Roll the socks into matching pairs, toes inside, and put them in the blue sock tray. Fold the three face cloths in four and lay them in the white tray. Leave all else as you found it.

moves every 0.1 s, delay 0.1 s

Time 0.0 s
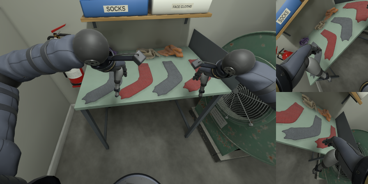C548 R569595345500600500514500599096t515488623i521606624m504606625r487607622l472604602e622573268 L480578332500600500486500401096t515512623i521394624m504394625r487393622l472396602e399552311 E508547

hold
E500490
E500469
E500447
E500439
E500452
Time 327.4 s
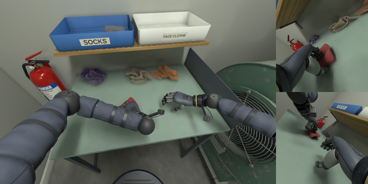C549 R542639340453587516418450528056t515511624i521582625m504582625r488583622l473585609e624584265 L488645337481592533546538420037t515478624i521428625m504426625r488426621l472426609e433586309 E500549

L498503503501500501500t500496500i500505500m500505500r500505500l500506500
L498503503501500501500t500496500m500505500r500505500l500505500
L498503502502500501500t500496500i500505500m500505500r500505500l500505500
L499503502505500503500t500496500i500505500m500505500r500505500l500505500e507499501
L499503502507500504500t500496500i500505500m500505500r500505500l500505500e515491505
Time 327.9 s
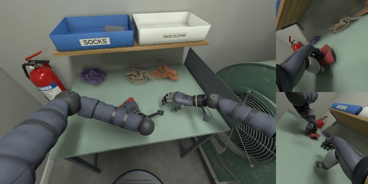C549 R542639340453587516418450528056t515511624i521582625m504582625r488583622l473585609e625584265 L488646338478590539544545422023t515471624i521434626m504433625r488434622l472435609e434587309 E500549

L499503502508500505500t500496500i500506500m500505500r500505500l500505500e522481509
L499503502507500504500i500506500m500506500r500505500l500505500e524478509
L498501503504500503500t500497500i500507499r500505500l501505500
L497500503t500496500i500508499m500506499r500505500l501505500e505491503
L497500503t500495500i500507499m500507499r500505500l500505500
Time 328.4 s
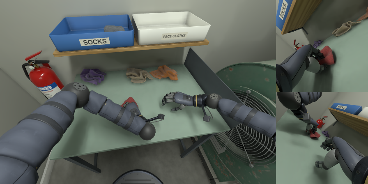C549 R542638340453587516418450528056t515511624i521582625m504582625r488583622l473585609e624584265 L487645339474585546542553426016t515469625i521440626m504438626r488440622l473442609e442578312 E500549

L498500503t500494500i500507500r500506500l500504500
L498500502t500499499i500508499m501506499r500506500l500505500
L498500502t500499499i499509499m501507499r500506499l500505500
R500500500 Li499504498r500507499l500505500
Lm500506499r500507499
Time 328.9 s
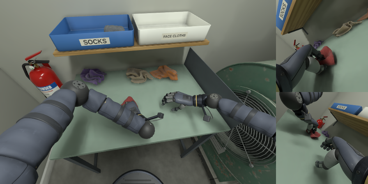C549 R542638340453587516418450528056t515511624i521582625m504582625r488583622l473585609e625584265 L486645340474585546542553426013t515472625i521444627m504444626r487448622l472450609e442577312 E500549

Lm500507499
hold
Lt500489497i500506498m500503498r501502499l500499500
Lt502474492i499513496m501507496
Lt503462484i499520492m501510494
Lt504461482i498522490m501512494
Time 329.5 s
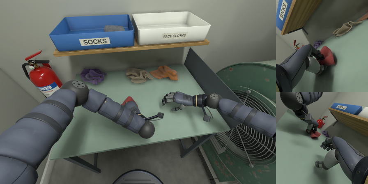C549 R542638340453587516418450528056t515511624i521582625m504582625r488583622l473585609e625584265 L486645340474585546542553426009t516468624i521444626m504445626r487450622l472450609e442577312 E500549

Li500523489l500501500
Lt505463482i502524489m500513494r500503499
hold
Li498525489m501514493
Lt504462481i498526489
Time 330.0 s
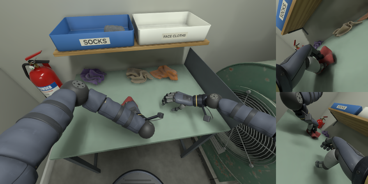C549 R542638340453587516418450528056t515511624i521582625m504582625r488583622l473585609e625584265 L486645340474585546542553426006t516465624i521443627m502446626r487451622l472451609e442577312 E500549

Lm503514493
hold
Lm500515493
hold
Li497526488
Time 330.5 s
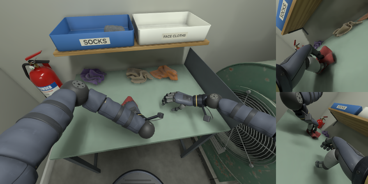C549 R542638340453587516418450528056t515511624i521582625m504582625r488583622l473585609e625584265 L486645340474585546542553426006t517465624i522444627m502446627r487451622l472451609e442577312 E500549

Lt503461481i497527488
Lm504514493
hold
Lt503460480m503515493
Li497528487
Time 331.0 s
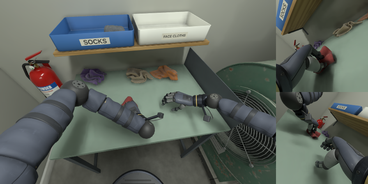C549 R542638340453587516418450528056t515511624i521582625m504582625r488583622l473585609e625584265 L486645340474585546542553426005t518465625i522444627m505446627r487451622l472451609e442577313 E500549

hold
Lm501516492
hold
hold
Lt503459479
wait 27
L499496500499501499500
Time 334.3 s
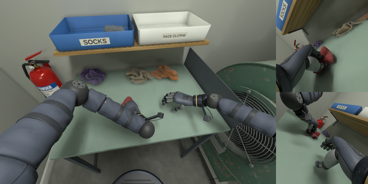C549 R542638340453587516418450528056t515511624i521582625m504582625r488583622l473585609e625584265 L486645340474585546542553426005t517465625i521444627m501447627r487452622l472451609e442577312 E500549

L498489501498503499500
L497481501498504499500
L497475501498505499500r500501500
L496473501497507498500i497529487e481474504
L495473502496508498500e480471503
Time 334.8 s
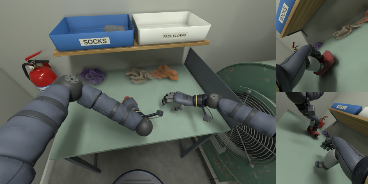C549 R542638340453587516418450528056t515511624i521582625m504582625r488583622l473585609e625584264 L485636341478586545537550422005t517465625i521444627m501448627r487452622l472451609e435568314 E500549

L493473502496508499500e477469502
L491474502496509499500m504515492
L489474502496509499500
L488475502496508498500
L489480502497507499500
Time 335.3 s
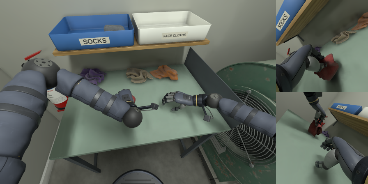C549 R542638340453587516418450528056t515511624i521582625m504582625r488583622l473585609e625584264 L481620342489590541524543413005t519466625i522446627m505448627r487453622l472451609e421553313 E500549

R500500500 L492486501498505499500
L496493501
Le500496499
hold
hold
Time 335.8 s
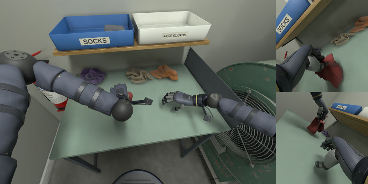C549 R542637340453587516418450528056t515511624i521582625m504582625r488583622l473585609e625583264 L479616342491591540521541411005t519466625i522446627m505448627r487453622l472451609e416548311 E500549

hold
hold
hold
hold
hold
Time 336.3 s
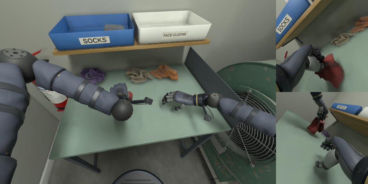C549 R542637340453587516418450528056t515511624i521582625m504582625r488583622l473585609e625583264 L479616342491591540521541411005t519467625i522446627m505448627r487453622l472451609e416548311 E500549

hold
hold
hold
hold
hold
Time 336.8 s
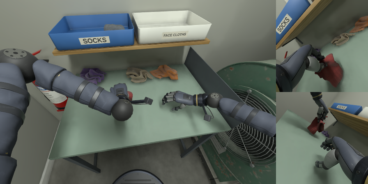C549 R542637340453587516418450528056t515511624i521582625m504582625r488583622l473585609e625583264 L479616342491591540521541411005t519467625i522446627m505448627r487453622l472451609e416548311 E500549

hold
hold
hold
hold
hold
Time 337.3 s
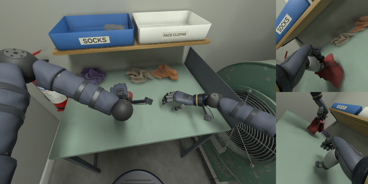C549 R542637340453587516418450528056t515511624i521582625m504582625r488583622l473585609e625583264 L479616342491591540521541411005t519467625i522446627m505448627r487453622l472451609e416548311 E500549

hold
hold
hold
hold
hold
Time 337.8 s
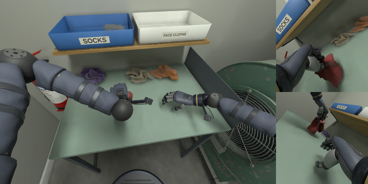C549 R542637340453587516418450528056t515511624i521582625m504582625r488583622l473585609e625583264 L479616342491591540521541411005t519467625i522446627m505448627r487453622l472451609e416548311 E500549

hold
hold
hold
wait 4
R500498500 L500498500
R500493500e500493500 L500493500e499493500
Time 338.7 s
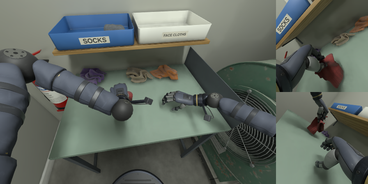C549 R542637340453587516418450528056t515511624i521582625m504582625r488583622l473585609e625583264 L479616342491591540521541411005t519467625i522446627m505448627r487453622l472451609e416548311 E500549

R500487500e500487500 L500487499e499486500
R500481500e500481500 L500481499e499481500
R500476499e501478500 L500477499e499478499
R500475500e501478499 L500476500e498477499
R500477500e501479500 L500477500e498478499
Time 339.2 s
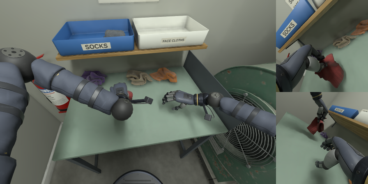C549 R542635340453587516418450528056t515511624i521582625m504582625r488583622l473585609e625582264 L479614342491591540521541411005t519467625i522446627m505448627r487453622l472451609e416547311 E500549

R499482500e500482500 L500481500e499481500
R499482500e500482500 L500481500e499481500
R499482499e500482500 L500482500e499481500
R500483499e500482500 L500483500e499482500
R500484499e499483500 L500484500e500483500
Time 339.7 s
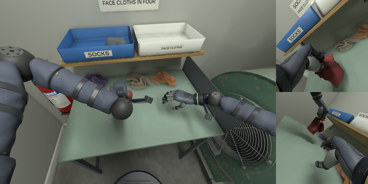C549 R542635340453587516418450528056t515511624i521582625m504582625r488583622l473585609e625582264 L479614342491591540521541411005t519467625i522446627m505448627r487453622l472451609e416547311 E500549

R500482500e499481500 L500481500e499481500
R500478500e500479500 L500478500e499478500
R500478500e500479500 L500479500e499479500
R500479500e500479500 L500479499e499479500
R500479500e500479500 L500479499e499479500
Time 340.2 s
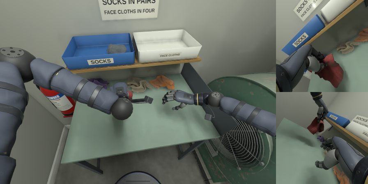C549 R542635340453587516418450528056t515511624i521582625m504582625r488583622l473585609e625582264 L479614342491591540521541411005t519467625i522446627m505448627r487453622l472451609e416547311 E500549

R500479500e500480500 L500479500e499479500
R500481500e500481500 L500481500e500480500
R500485500e499483500 L500485500e500482500
R500491500e498488500 L500491500e501488501
hold
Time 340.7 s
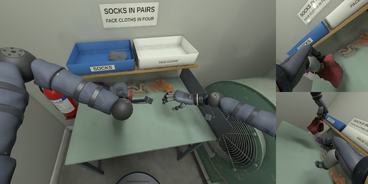C549 R542637340453587516418450528056t515511624i521582625m504582625r488583622l473585609e625583264 L479616342491591540521541411005t519467625i522446627m505448627r487453622l472451609e416548311 E500549

hold
hold
R500499500
hold
hold
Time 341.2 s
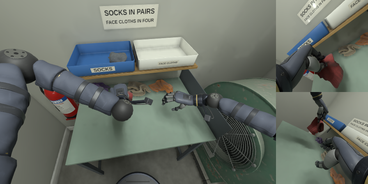C549 R542637340453587516418450528056t515511624i521582625m504582625r488583622l473585609e625584264 L479616342491591540521541411005t519467625i522446627m505448627r487453622l472451609e416548311 E500549

L495489499499503500500
L491477499498505500500
L485464500498506500500e470471484
L482457500497508500500e463466476
L481455502497509500500e460467470
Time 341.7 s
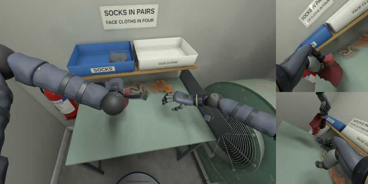C549 R542637340453587516418450528056t515511624i521582625m504582625r488583622l473585609e625584264 L473603342495592538512538408005t519467625i522446627m505448627r487453622l472451609e404538305 E500549

L482456503497509500500e461475468
L482456505497509500500e464479466
L482458506496509500500e466482465
L482461507497509500500e470487466
L482461508497509499500e474491467
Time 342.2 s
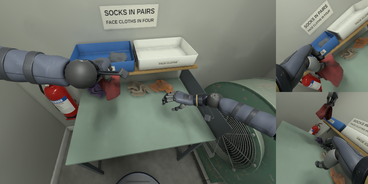C549 R542637340453587516418450528056t515511624i521582625m504582625r488583622l473585609e625584264 L464580344500594533497533406005t519467625i522446627m505448627r487453622l472451609e385527287 E500549

L481462510498510499500
L480460512500511500500
L479460518501512500500
L478460524501513500500
L478464529501514500500
